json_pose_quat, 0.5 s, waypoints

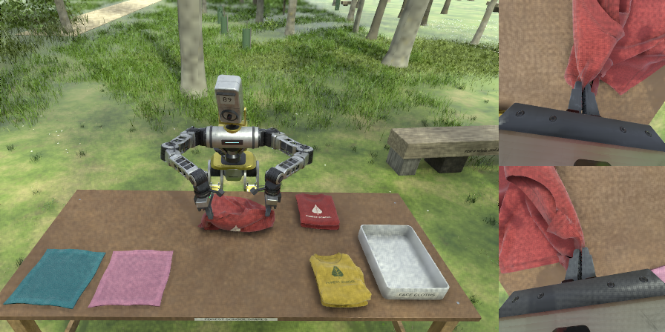R 578 -84 862, 4 20 -98, 99 -11 2, 3. L 543 174 849, 0 -9 -100, -100 1 -1, 4. Base. Camera 1615 49 1803, -84 3 -54, 2 100 2
{"right": {"position": [0.578, -0.084, 0.862], "rotation": [0.063, -0.740, -0.665, -0.084], "gripper": 0.003}, "left": {"position": [0.543, 0.174, 0.849], "rotation": [0.030, 0.702, -0.710, 0.034], "gripper": 0.004}, "base": [0.000, 0.000, 0.000]}

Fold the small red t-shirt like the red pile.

{"right": {"position": [0.536, -0.088, 0.924], "rotation": [0.062, -0.724, -0.681, -0.088], "gripper": 0.000}, "left": {"position": [0.515, 0.174, 0.918], "rotation": [0.051, 0.702, -0.708, 0.064], "gripper": 0.006}}
